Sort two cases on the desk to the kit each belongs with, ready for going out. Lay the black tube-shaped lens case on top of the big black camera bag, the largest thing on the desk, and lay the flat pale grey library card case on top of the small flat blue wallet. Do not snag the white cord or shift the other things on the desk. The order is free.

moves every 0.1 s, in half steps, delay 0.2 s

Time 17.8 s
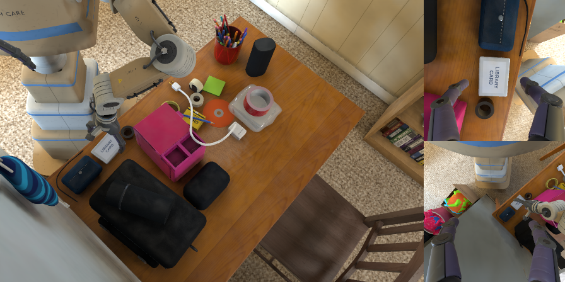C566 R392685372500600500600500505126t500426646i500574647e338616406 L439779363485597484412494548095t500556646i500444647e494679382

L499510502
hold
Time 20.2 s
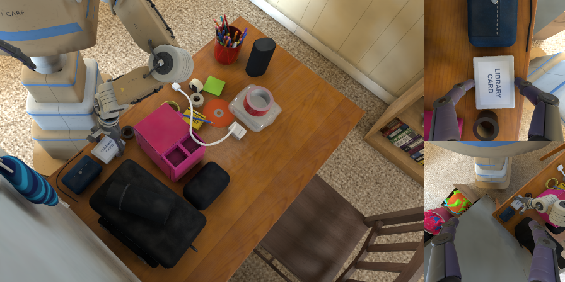C566 R392685372500600500600500505126t500426646i500574647e338617406 L439790363485596478417500556073t500545646i500456646e493688382

Lt500470494i500543488
Lt500471494
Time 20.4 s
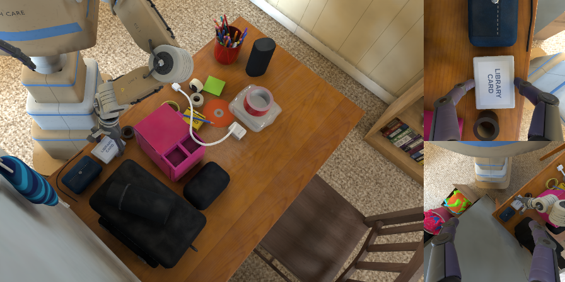C566 R392685372500600500600500505126t500426646i500574647e338617406 L439790363485596478417500556069t500543646i500457646e493688382

Li500542489
Lt500472494
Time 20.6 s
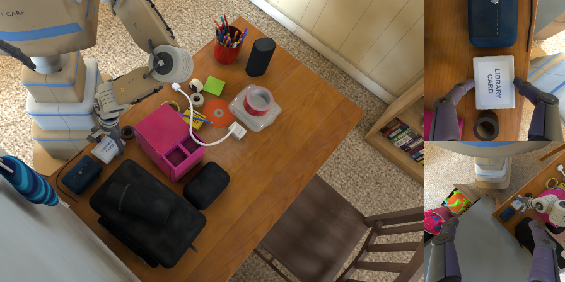C566 R392685372500600500600500505126t500426646i500574647e338617406 L439790363485596478417500556069t500542645i500457646e493688382

hold
L498492504t500473495i500540490
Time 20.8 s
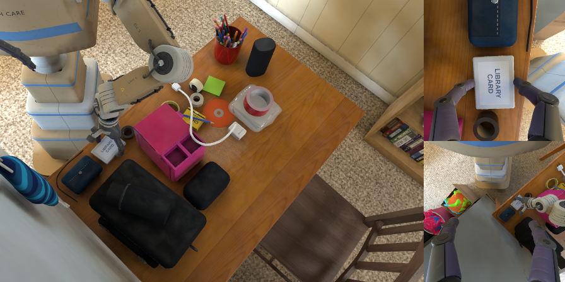C566 R392685372500600500600500505126t500426646i500574647e338617406 L439790363485596478417500556069t500542645i500457646e493688382

L498472504
L496446498
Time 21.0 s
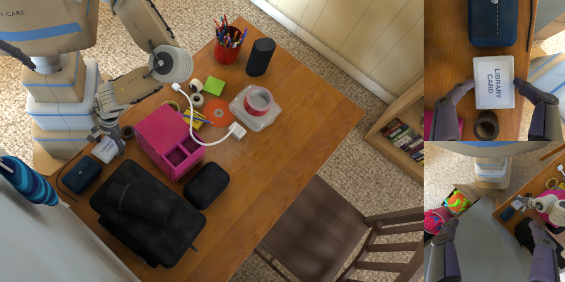C566 R392685372500600500600500505126t500426646i500574647e338617406 L439790363485596478417500556068t500542645i500457646e493688382

L495428497
L482434483
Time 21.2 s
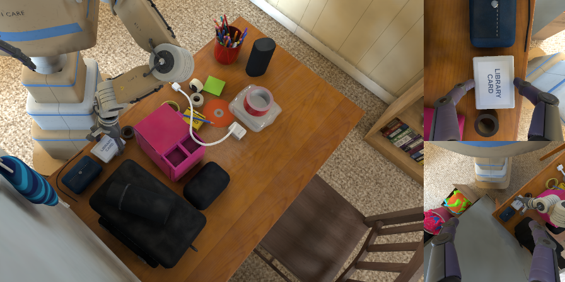C566 R392685372499600500600501505126t500426646i500574647e338617406 L439786363485596478418500557068t500542645i500458646e493686382

L465450456501502498500
L449472434501504498500
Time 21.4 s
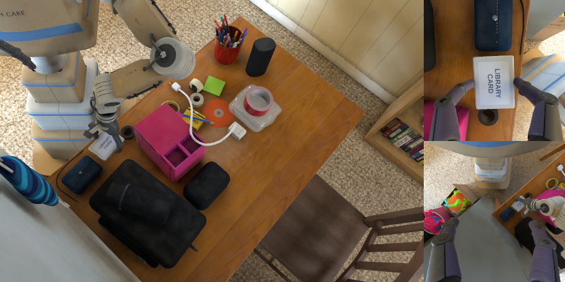C566 R392685372500600500600500505126t500426646i500574647e338617406 L439779362485596478418500557068t500542645i500458646e494682382

L441490423500504500500e436490463
L442500426500504500500
